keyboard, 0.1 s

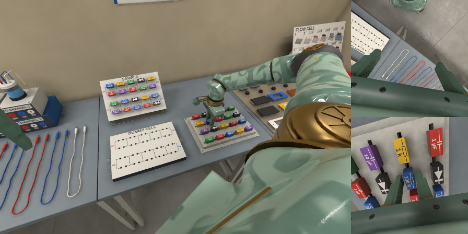R 172 556 509, 0 100 0, -32 0 95, 26. L -266 182 86, 0 100 0, -72 0 -69, 110. Base. Head -44 46. Camera 597, 0 72 69, 100 0 0

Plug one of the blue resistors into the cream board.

R> f1 s1 x26
